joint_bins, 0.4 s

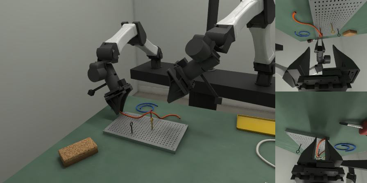R joints 9 61 48 63 59 -89, 581 -163 827, 4 52 -85, -98 -15 -14, 28. L joints 16 33 83 28 48 -47, 531 69 930, 23 -76 -61, 97 25 6, 75. Camera 1123 374 1241, -72 -57 -40, -60 80 -6

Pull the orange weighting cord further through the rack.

122 106 145 131 125 120 255 128 128 128 128 128 128 254
